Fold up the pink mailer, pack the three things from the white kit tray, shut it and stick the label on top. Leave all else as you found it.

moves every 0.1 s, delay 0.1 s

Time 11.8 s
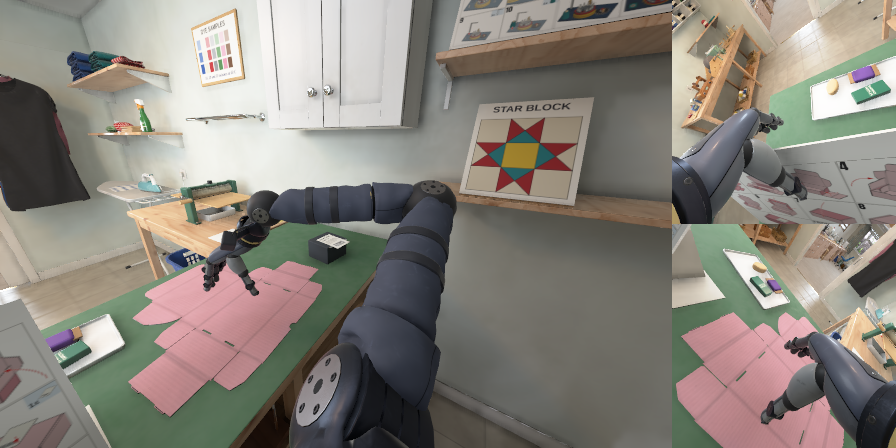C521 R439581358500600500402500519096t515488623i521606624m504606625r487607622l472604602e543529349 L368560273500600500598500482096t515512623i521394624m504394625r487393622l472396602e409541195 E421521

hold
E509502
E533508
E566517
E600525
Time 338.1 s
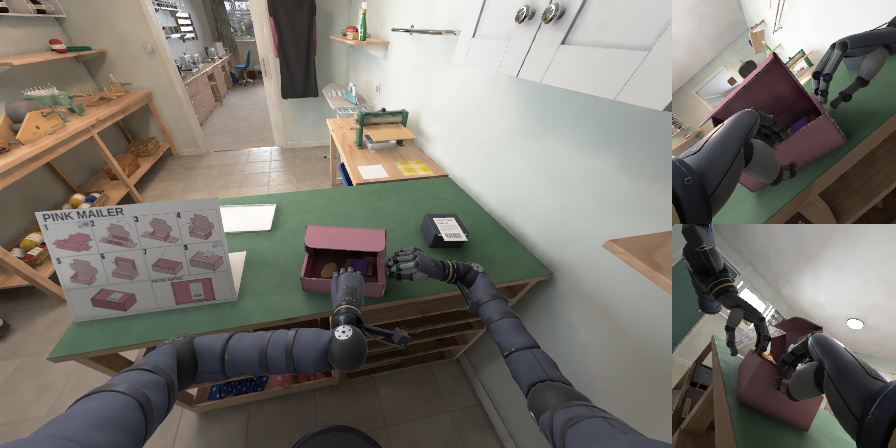C542 R541632346414550509450413507005t515537624i521558625m504556624r488556622l472558609e596621266 L512634334504587550494550414039t515480624i522426625m503425626r488427621l473424609e428615284 E497542

R502460506500503490500t500505499i500497499m500501501r500498500l500498500e523484502
R498460509499504486500t499499502i500498501m500498501r500496500l500495500
R492464512498505484500t499498502i500498501m500497501 Lm500500499
R483470517498507484500t499500502i500498501m500496501
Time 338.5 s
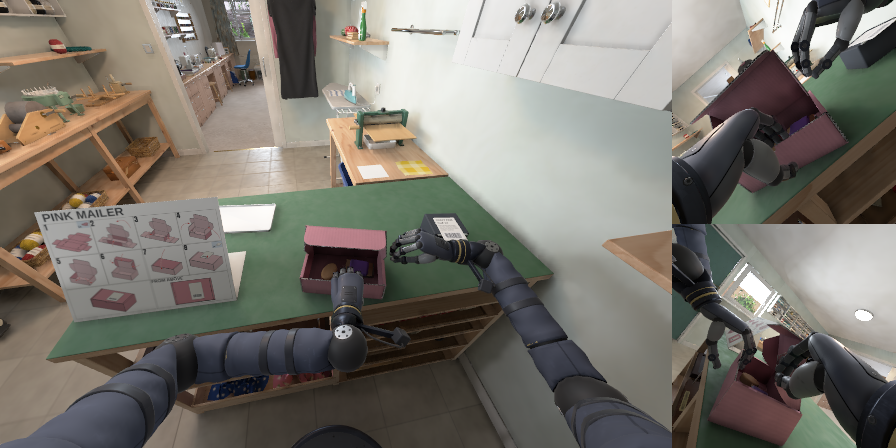C542 R541616349424564511437423511000t515541623i521555625m504557625r488553622l472555610e604615267 L512634334504587550494550414037t515480624i521428625m504427626r488427621l473424609e428615285 E497542

R477477518498508485500t500503500i500496500m500496500 Li499500501
R474486513498506487500m500495500
R474495506498504490500t501511496i500493498m500498499 Li500499500
R474505499498502492500t503523490i499487495m500496498 Lm500500501
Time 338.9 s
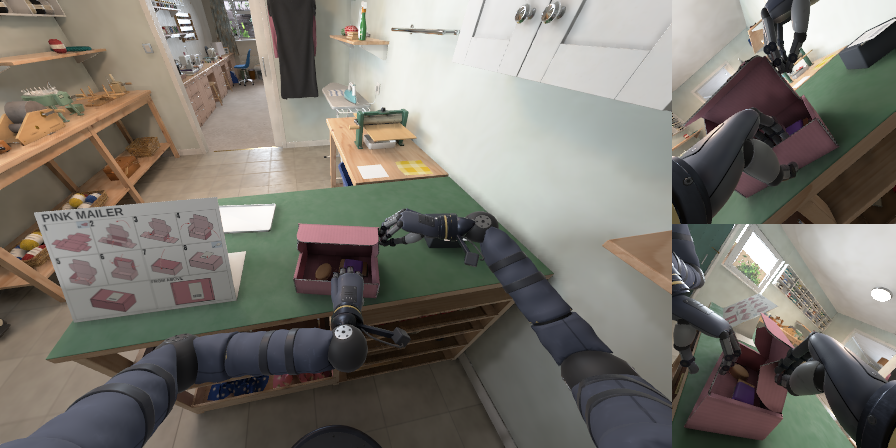C542 R532609355440579515424438519000t515541625i521552626m504550625r488551622l473553609e608607275 L512634334504587550494550414037t515480624i521428626m504427625r488426621l473424609e428615284 E497542

R478510495499500494500t503523490
R487508496t502513495i499492496m500499499
Rt501503499i499496498m500501500
Rt501501500i500497499m500501501
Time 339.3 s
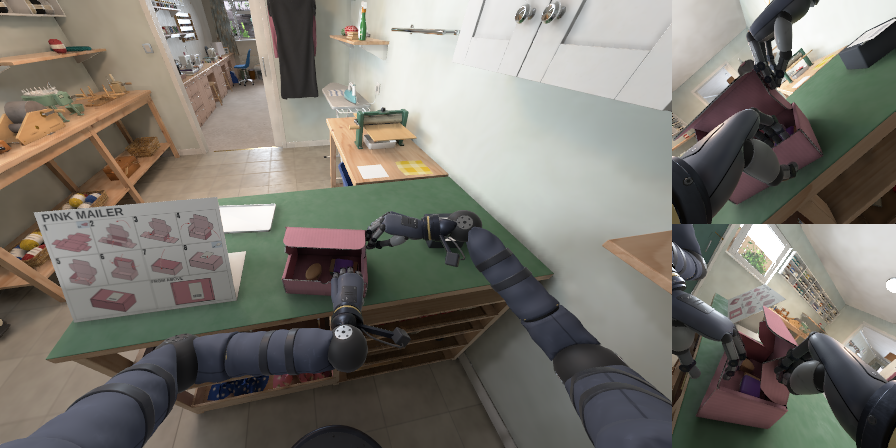C542 R525612354446583514420444521000t514545623i522552626m504551624r488551622l473553609e606606278 L512634334504587550494550414037t515480624i521427625m504427626r488426621l473424609e428615284 E497542

Rt500501499i500497499
hold
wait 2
R500499499
hold
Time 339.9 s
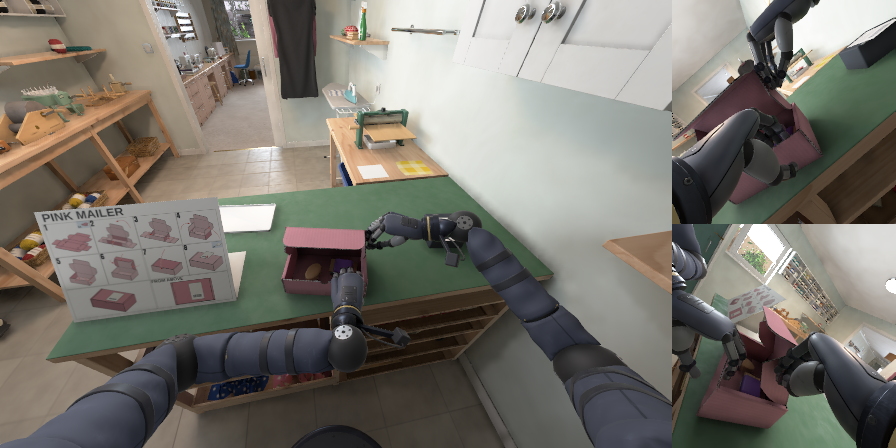C542 R525612354446583515420444521000t514543623i522552626m504551625r488551622l473553609e606606278 L512634334504587550494550414037t515480624i521427625m504427626r488426621l473424609e428615284 E497542

hold
hold
R511503496500499503500 L499487498
R522506491501497506500t500501500i499499500m500501500l500501500 L498474495499502500500t500501500i500499500m500499499r500499500l500499500
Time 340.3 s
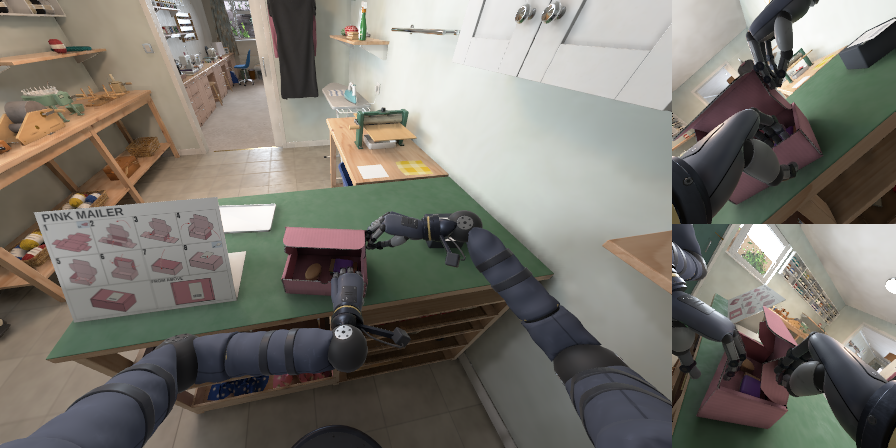C542 R527612353445582514421443520000t514543623i522552626m504551625r488551622l473553609e607607276 L512632333504587550494550414037t515480624i521427625m504427626r488426621l473424609e429615284 E497542

R523509490502496507500t500498500i500501500m500503500r500503500l500504500 L492467488496507501500e487488509
R517508492502496507500t500494501i500505500m500505500r500506500l500505500 L484468482493511502500t500502500i500498500m500497500r500498500l500498500e476484508
R508508495501496506500t500493500i500506500m500505500l500506500 L479467481490513502500r500498500l500498500e472481508
R501509497500496506500m500504500r500505500l500505500 L478464485489513502500t500503500i500497500m501497500r500497500l500497500e474478510
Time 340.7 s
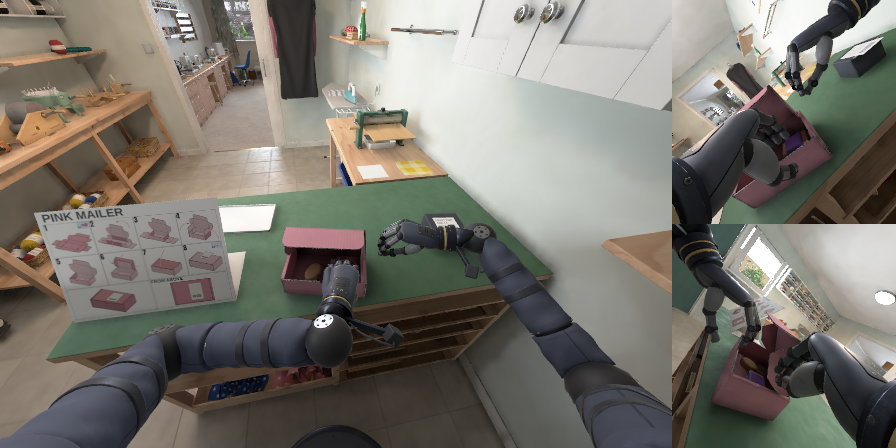C542 R534615350437576513425435515000t514540624i522555626m504555625r488555622l473557609e607609271 L508620328508590543483543412040t515481624i521426625m503425625r488425621l473423609e423611287 E497542

R499510497500496506500t501497501i499502500 L479457493488512503500e481473515
R500512496500496507500t501498501i499501500m500502501r500502500l500502500 L482453501487510504500e490469520
R499512496500496508500m500501500 L485455509487506505500m500499500e498468523
R497512497501496508500t500499500m500502500r500501500l500501500 L487462517487503505500e503470521
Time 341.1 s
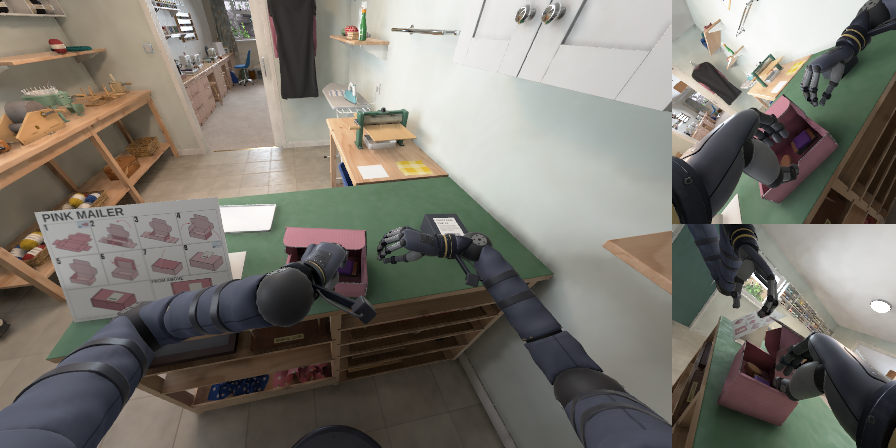C542 R533619348427568509432427510009t515535625i521559626m504558625r488559622l473561609e603614270 L499600326508597523466524409045t515483624i521423625m504423625r488423621l473421609e415597296 E497542

R495512497501497507500m500501500 L489472530487498504500e508473519
R494513497500498507500i500501499m500501500r500501500l500501500 L490480543487492504500
R493515497500498507500 L492488549490489503500
R492516498500499507500t500499500m500501500r500501500l500501500 L494495549493487502500
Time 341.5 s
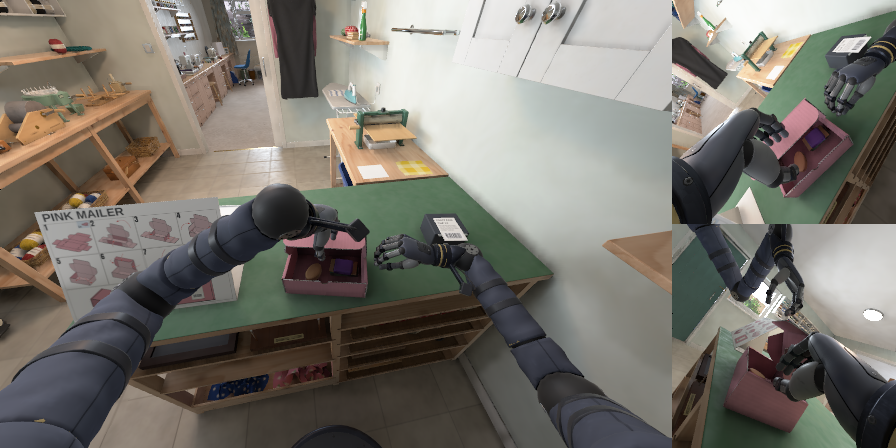C542 R531624347421561507440421507010t515534625i521559625m504559625r488560622l473562609e600617269 L495591339502600506472507404045t515483624i521423625m504423625r488423621l473421609e418588302 E497542

R489517498500500508500 L496504546495484501500
R487517498501500508500e486509498 L498509540497483501500
R491511499e492505499 L499509524500489501500
Re497501500 L500504509501496500500
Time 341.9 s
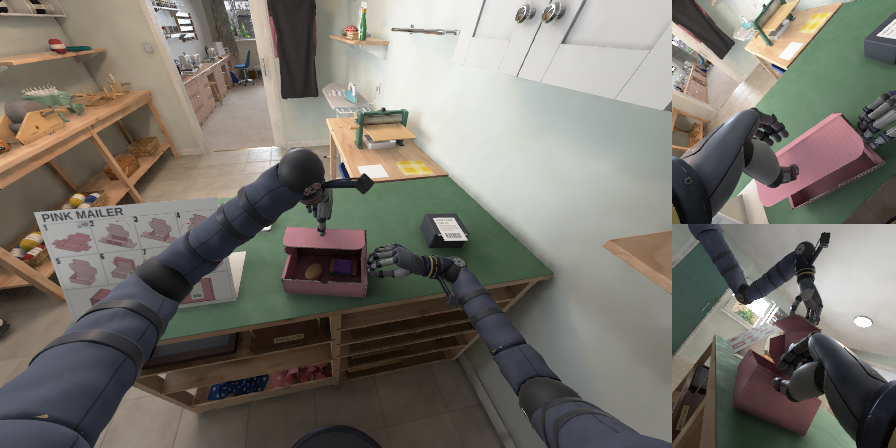C542 R526631346415552507449414506012t515533625i521560625m504560625r488560622l473563609e593621268 L493593357500600499493499400045t515483624i521423625m504423625r488423621l473421609e425583306 E497542

hold
hold
hold
R500500500
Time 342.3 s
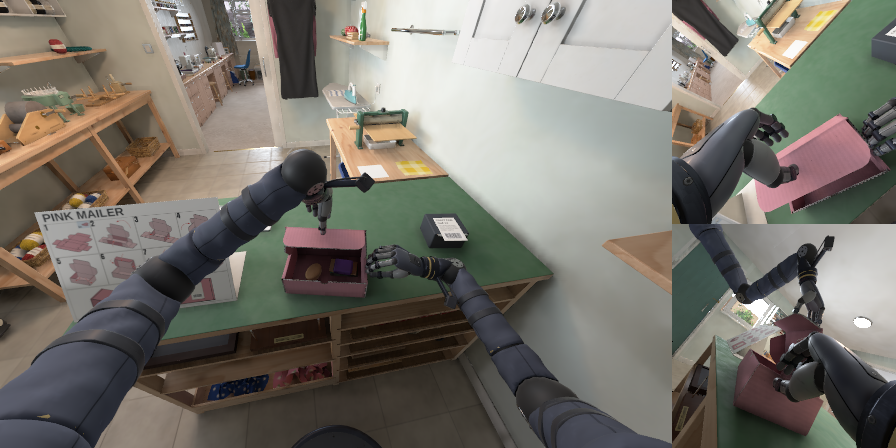C542 R526631346415552507449414506012t515533625i521560625m504560625r488560622l473563609e592622268 L493593357500600499494499400045t515483624i521423625m504423625r488423621l473421609e426583306 E497542

L501500500
hold
hold
hold
